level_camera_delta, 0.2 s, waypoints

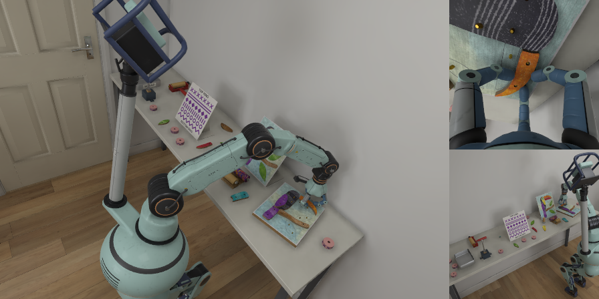R 536 959 853, 6 100 1, 79 -5 61, 29, tips 0 -26 133, 18 11 132, -18 11 132. Base. Camera 981, 9 63 77, 99 -15 0

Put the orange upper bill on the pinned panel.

R500498500501500499516t500491501i509505500m491505500 B500500500
